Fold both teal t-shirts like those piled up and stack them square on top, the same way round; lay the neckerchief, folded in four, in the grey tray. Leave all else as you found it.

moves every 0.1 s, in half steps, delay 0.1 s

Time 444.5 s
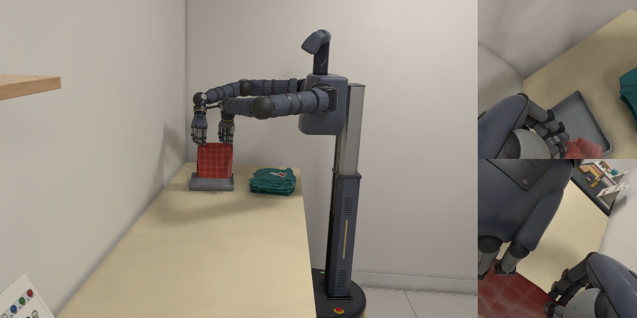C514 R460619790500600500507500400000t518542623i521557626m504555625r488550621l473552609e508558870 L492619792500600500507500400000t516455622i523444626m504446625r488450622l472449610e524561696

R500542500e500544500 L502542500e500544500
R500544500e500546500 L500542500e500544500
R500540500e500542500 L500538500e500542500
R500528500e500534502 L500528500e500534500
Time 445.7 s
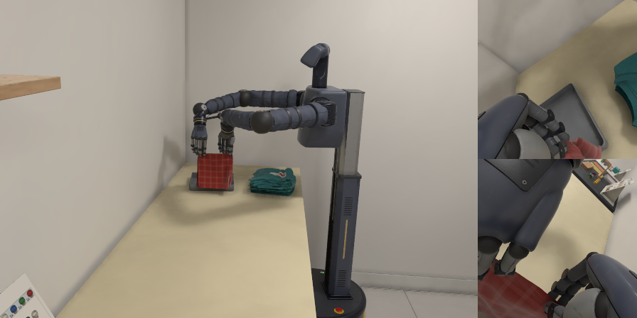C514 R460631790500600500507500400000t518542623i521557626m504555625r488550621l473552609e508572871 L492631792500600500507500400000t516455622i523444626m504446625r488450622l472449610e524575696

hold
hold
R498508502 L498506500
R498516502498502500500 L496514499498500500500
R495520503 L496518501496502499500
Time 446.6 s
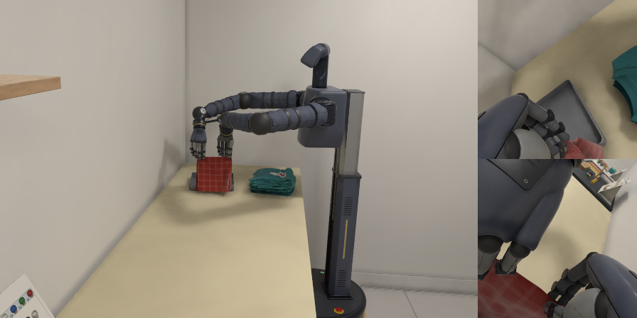C514 R459635791501600497505497400000t518542623i521557626m504555625r488550621l473552609e508576871 L491635792500600497505497400000t516455622i523444626m504446625r488450622l472449610e523577699

R495512515496502499500 L496514513496502501500
R496512522494502499500 L496512522494502499500
R497510528 L497510526494502499500
R496510532494500499500 L497510530494500501500
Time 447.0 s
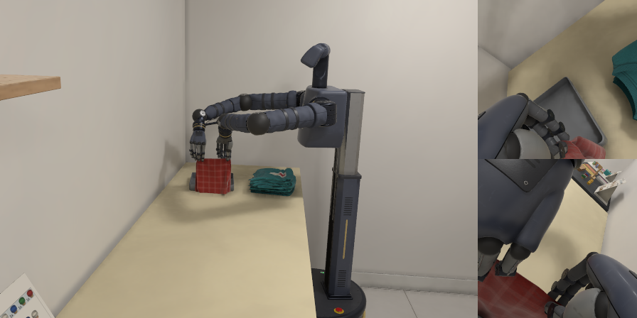C514 R458638794500600494504494400000t518542623i521557626m504555625r488550621l473552609e509579874 L490638795500600494504494400000t516455622i523444626m504446625r488450622l472449610e521578703

R498510532494500499500 L496510532496500501500
R498514532494500499500 L499512530496500499500
R499514528494500501500 L499514528494500499500
R497516526 L499516528494500501500t503478489e486498536
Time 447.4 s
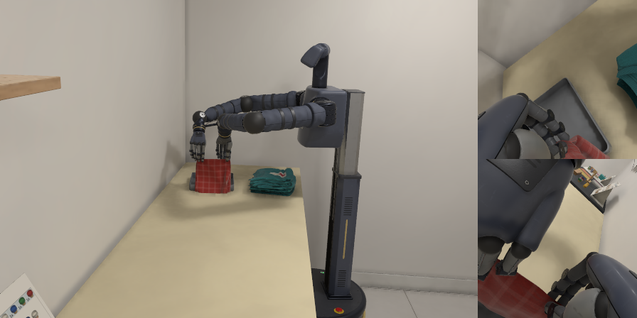C514 R457641800501599490504490401000t518542623i521557626m504555625r488550621l473552609e511582880 L489640801501599490504490401000t516455622i523444626m504446625r488450622l472449610e517578710

R497516526496500499500 L499516528496500501500e488498532
R499518528494500499500 L499516526496500501500e488498534
R501520529494500499500 L499518526496500499500
R499518528496500499500 L499520528496500499500
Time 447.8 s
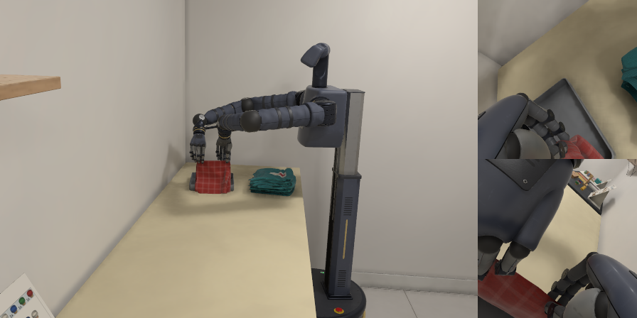C514 R457644806501599486504486401000t518542623i521557626m504555625r488550621l473552609e513585884 L489644807500599486504486401000t516455622i523444626m504446625r488450622l472449610e514578718

R499520528496500501500 L499520528496500499500
R499522528494500501500 L499520528494500501500
R499520526494500499500 L501520527494500501500
R499520526496500499500 L501522527496500501500
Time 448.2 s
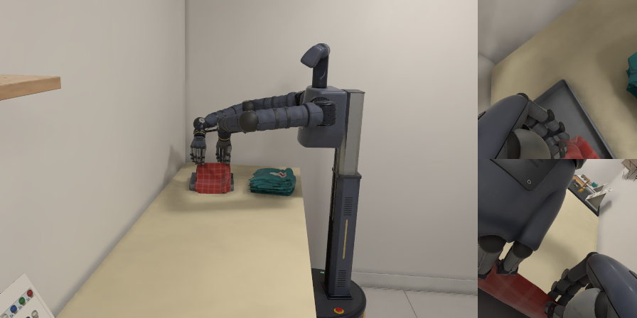C514 R457649812500598482504482402000t518542623i521557626m504555625r488550621l473552609e516589888 L488648813501598482504482402000t516455622i523444626m504446625r488450622l472449610e513580725

R499522526496500499500 L499522526496500499500
R499522526496500499500 L499522526496500499500
R499522526496500499500 L499522526496500501500
R499522526496500499500 L500522524496500501500
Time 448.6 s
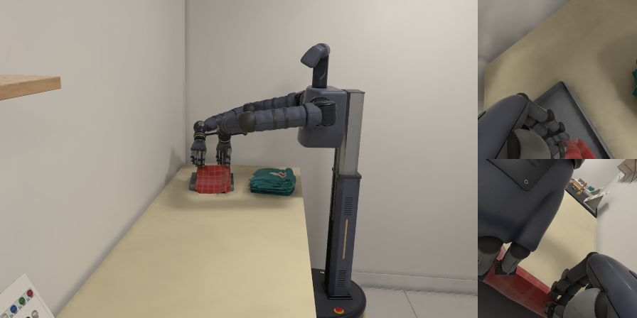C514 R456653818501598479503478402000t518542623i521557626m504555625r488550621l473552609e517592890 L489653819501598478504478402000t516455622i523444626m504446625r488450622l472449610e512582733

R500522524496500501500 L500522524496500499500
R500522524496500501500 L500522524496500499500
R500522524496500499500 L500520524496500501500
R498522524496500499500 L500520524496500501500
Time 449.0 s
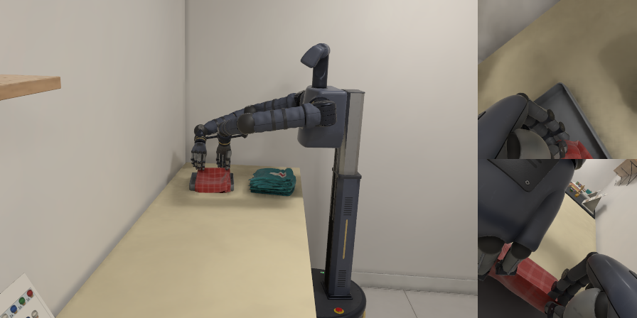C514 R456658823501597475504475403000t518542623i521557626m504555625r488550621l473552609e519596891 L488658824501597475504475403000t516455622i523444626m504446625r488450622l472449610e512585741

R500520522496500499500 L500520524496500499500
R500520522496500499500 L498520522496500499500e507528532
R500520522496500499500 L498520522496500501500e511538528
R499518520496500501500 L500520520e509532528
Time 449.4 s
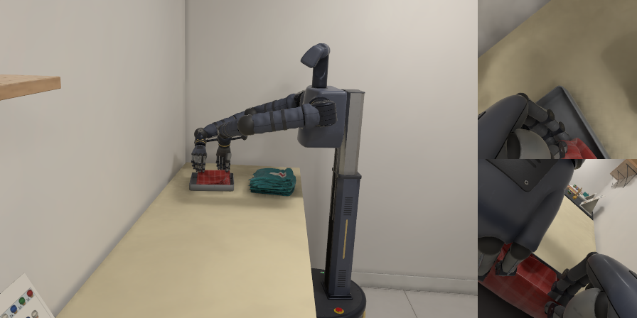C514 R456663829501596472503472404000t518542623i521557626m504555625r488550621l473552609e521599891 L488663829501596472504472404000t516455622i523444626m504446625r488450622l472449610e512589748

R499518520496500501500 L500516520498500500500e510524526
R500518520 L499516518498500500500e507518528
R499516516 L499516518498502502500e510520526
R499516516 L499516516e510522524
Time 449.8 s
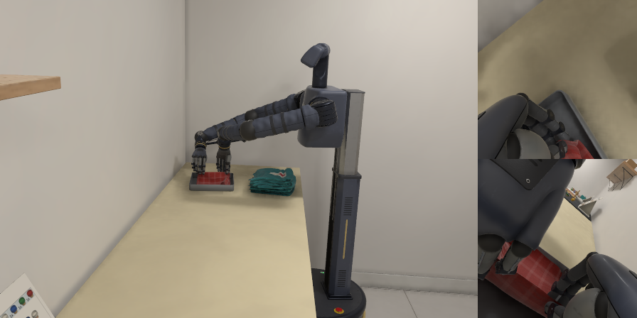C514 R456667833501595469503469405000t518542623i521557626m504555625r488550621l473552609e521602891 L488667834501595470504470405000t516455622i523444626m504446625r488450622l472449610e515594754

R500516514 L502516514500500500500e508520524
R500514512 L500516514e509518520
R500514512 L500514512e509520518
R500512512 L500512510e510518514
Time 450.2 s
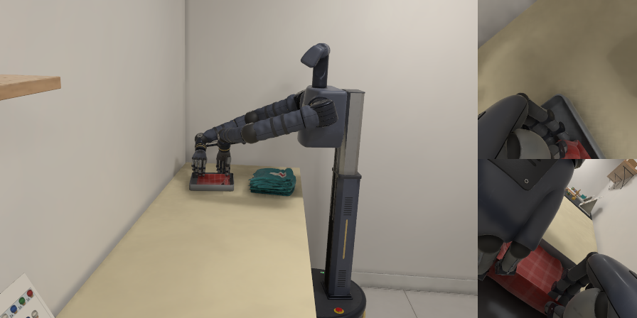C514 R456670836501595470503470405000t518542623i521557626m504555625r488550621l473552609e522603890 L488670837501595469503469405000t516455622i523444626m504446625r488450622l472449610e517599759

R501510508 L500510510e510516512
R501506504 L501508506
hold
hold
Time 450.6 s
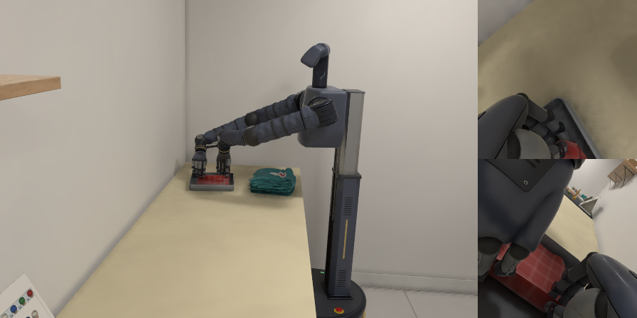C514 R456673838501595470503470405000t518542623i521557626m504555625r488550621l473552609e522604889 L488673839501595469503469405000t516455622i523444626m504446625r488450622l472449610e519602762

R500500500
hold
R500504502498500500500 L500502502
R499506506 L499506506
R498508510 L498508510
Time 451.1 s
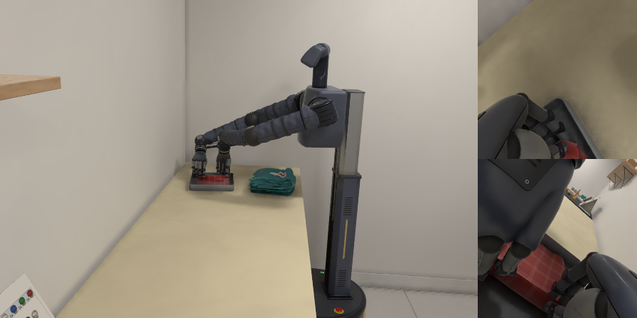C514 R456673839501595469503469405000t518542623i521557626m504555625r488550621l473552609e521605888 L488673840501595469503469405000t516455622i523444626m504446625r488450622l472449610e519602762

R498508510 L498508510
R499508508 L501508508
R499506506 L501508506
R499504504 L499504504
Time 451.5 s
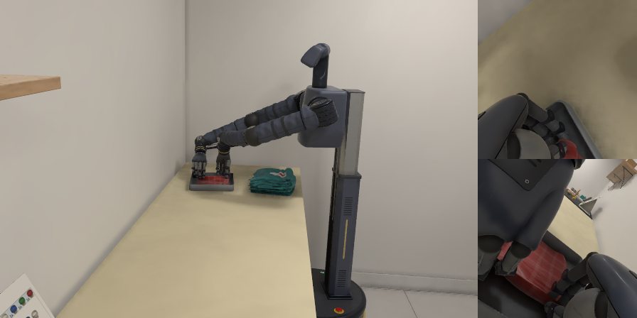C514 R455675840501595469503469405000t518542623i521557626m504555625r488550621l473552609e521606887 L488675842501595469503469405000t516455622i523444626m504446625r488450622l472449610e520603765

L500502502
hold
hold
R500500502502500500500 L500500500
Rt500517492i499488495m501497498r500501500l499503500 Lt502485493i497512495m501504498r500497500l500497500
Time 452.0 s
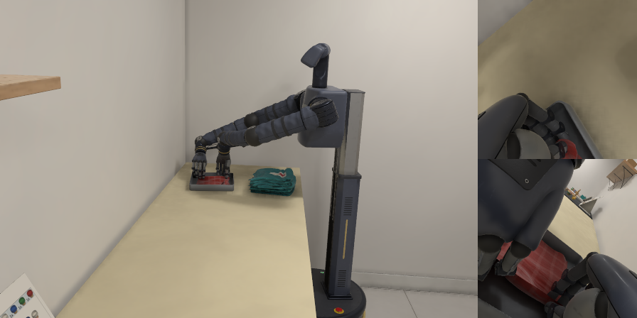C514 R455675841501595469503469405000t518542623i521557626m504555625r488550621l473552609e521606886 L487675842501595470503470405000t516455622i523444626m504446625r488450622l472449610e520603765

R500498500t498502499i500498498m500504500r500508500l499508500 L500498500500500500500t500502499i498501498m500496499r500490500l500491500
R500496498502500498500t497489501i500506499m500509500r500510500l499512500 L500496498t500514502i498493499m500490500r500486500l499487500
Rt497486502i500508500m500509501r500513500l501508500 L500496498502500500500t500517503i499492500m500490501l500490500
R500496498502500500500t498486502i500508501l500507500 L500496500t500516503i499492501m500491502r500493500l501494500
